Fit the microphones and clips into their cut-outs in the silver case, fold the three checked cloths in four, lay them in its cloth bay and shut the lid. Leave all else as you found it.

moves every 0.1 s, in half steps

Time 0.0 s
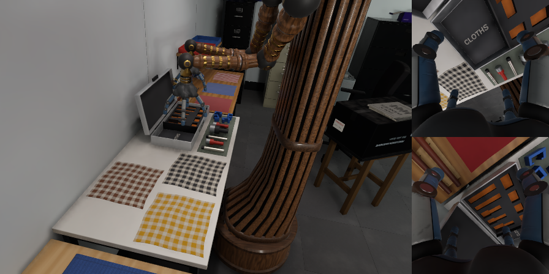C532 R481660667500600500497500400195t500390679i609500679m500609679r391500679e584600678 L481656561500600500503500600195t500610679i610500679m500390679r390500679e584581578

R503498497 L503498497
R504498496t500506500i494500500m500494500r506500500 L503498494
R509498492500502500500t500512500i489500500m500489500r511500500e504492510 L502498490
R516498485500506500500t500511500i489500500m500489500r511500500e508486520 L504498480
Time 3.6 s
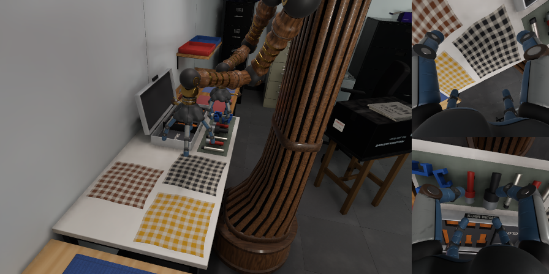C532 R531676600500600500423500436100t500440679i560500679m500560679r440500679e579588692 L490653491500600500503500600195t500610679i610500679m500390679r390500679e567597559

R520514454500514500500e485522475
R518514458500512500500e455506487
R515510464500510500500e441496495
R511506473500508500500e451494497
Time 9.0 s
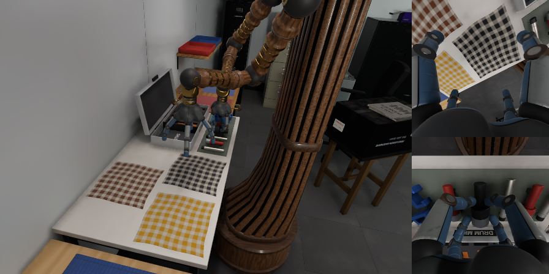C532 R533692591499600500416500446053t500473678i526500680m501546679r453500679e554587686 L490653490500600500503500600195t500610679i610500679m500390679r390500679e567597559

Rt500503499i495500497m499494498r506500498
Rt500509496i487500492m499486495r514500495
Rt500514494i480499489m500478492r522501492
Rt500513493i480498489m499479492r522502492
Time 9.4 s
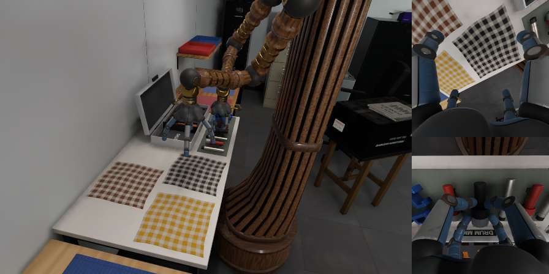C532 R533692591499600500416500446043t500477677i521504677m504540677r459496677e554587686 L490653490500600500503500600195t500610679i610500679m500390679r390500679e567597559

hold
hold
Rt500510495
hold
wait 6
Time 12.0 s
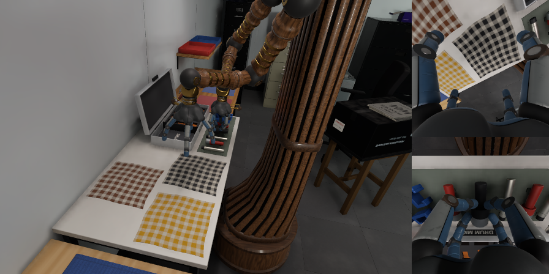C532 R533692591500600500416500446040t500479676i520505677m504539677r461494677e553586686 L490653490500600500503500600195t500610679i610500679m500390679r390500679e567597559

Rt500471503i529496502m496514501r486504501
Rt500464504i541496503m496523502r478504502
Rt500472502i536498503m497524502r476505502
Rt500484500m499514501r487503501
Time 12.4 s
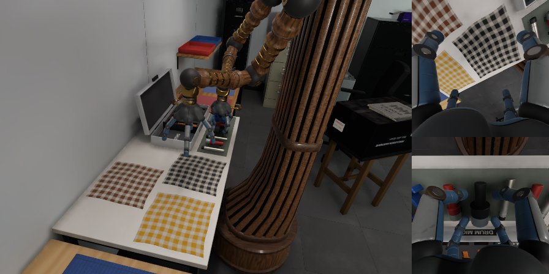C532 R533692591500600500416500446093t500445679i555500679m500557679r443498679e553586686 L490653490500600500503500600195t500610679i610500679m500390679r390500679e567597559

Rm500505500
Rr500501500
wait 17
R500500497 L500500497 B499500500
R497500497 L497500497 B498500500
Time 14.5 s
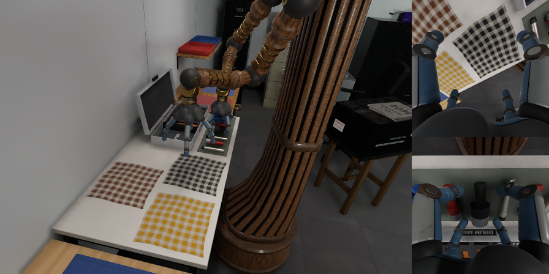C532 R532692591499600500416500446104t500438679i562500679m500562679r438500679e554586686 L490653490500600500503500600195t500610679i610500679m500390679r390500679e567597559

R496498498 L494498497 B496500500
R492498500 L493498498 B495500500
R489500500 L492500500 B494500500
R487500498 L487500498 B493500500
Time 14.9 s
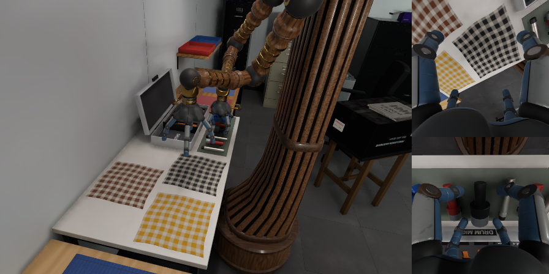C532 R532692591500600500416500446104t500438679i562500679m500562679r438500679e555586686 L490653490500600500503500600195t500610679i610500679m500390679r390500679e568597558

R485498498 L485500498 B492500500
R483498499 L485498498 B491500500
R482498498 L482498498 B489500500
R480498499 L479500498 B488500500
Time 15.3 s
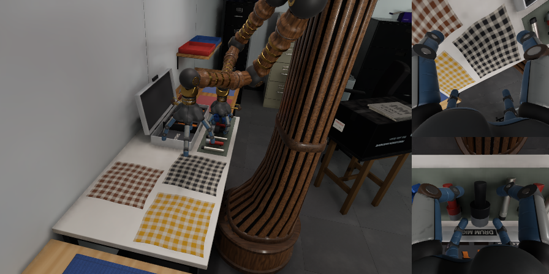C532 R532692591500600500416500446104t500438679i562500679m500562679r438500679e557586685 L490653490500600500503500600195t500610679i610500679m500390679r390500679e569597557

R477498499 L479500498 B488500500
R475500499 L476498498 B487500501
R475500499 L472498499 B486500501
R473498498 L473500498 B485500500
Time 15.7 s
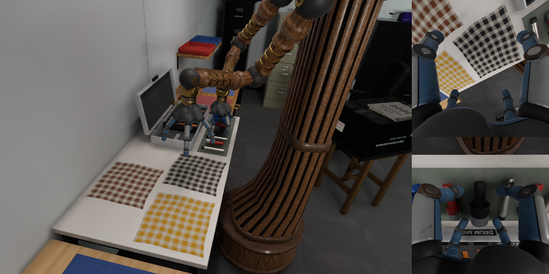C532 R532692591500600500416500446104t500438679i562500679m500562679r438500679e561586684 L490653490501600500502500600195t500610679i610500679m500390679r390500679e570597555

R472498499 L475500499 B485500500
R472498499 L472498499 B484500500
R472498499 L470498498 B484500500
R469498499 L469500499 B484500500
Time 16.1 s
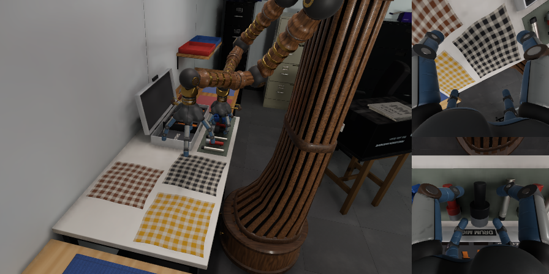C532 R532692591500600500416500446104t500438679i562500679m500562679r438500679e565586683 L490653490501600500503500600195t500610679i610500679m500390679r390500679e571596554

R469500499 L469500499 B484500500
R469500499 L469500499 B483500500
R469498499 L470498500 B483500501
R469498499 L470498500 B483500501
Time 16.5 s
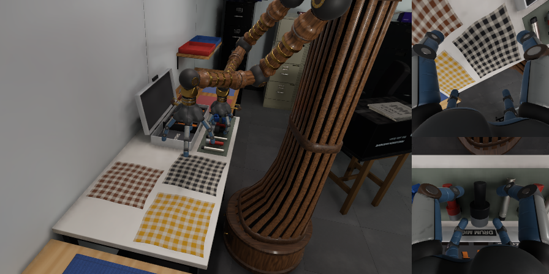C532 R532692591500600500416500445104t500438679i562500679m500562679r438500679e570586681 L490653490501600500502500600195t500610679i610500679m500390679r390500679e573595552

R469498499 L470498498 B484500500
R469498499 L470498498 B484500500
R472498499 L472500499 B485500500
R472500499 L473500498 B485500500
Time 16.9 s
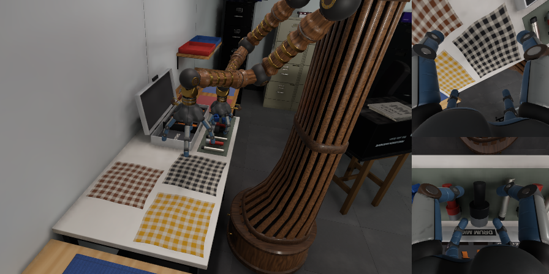C532 R532692591500600500416500445104t500438679i562500679m500562679r438500679e574585679 L490653490501600500502500600195t500610679i610500679m500390679r390500679e574593551

R473498498 L473498498 B485500500
R476498498 L475498499 B486500500
R477498499 L477498499 B487500500
R477498499 L477498499 B488500500
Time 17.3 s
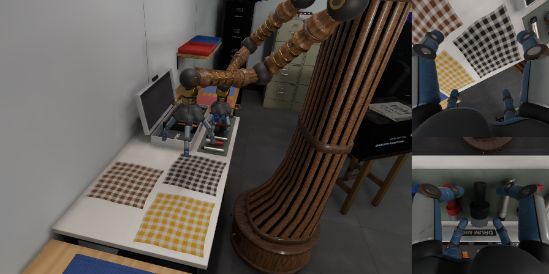C532 R532692591500600500416500445104t500438679i562500679m500562679r438500679e577585677 L490653490501600500502500600195t500610679i610500679m500390679r390500679e575591549

R480498499 L479500498 B489500500
R480500499 L482500498 B490500500
R482498498 L485498498 B491500501
R487498498 L487498498 B492500501
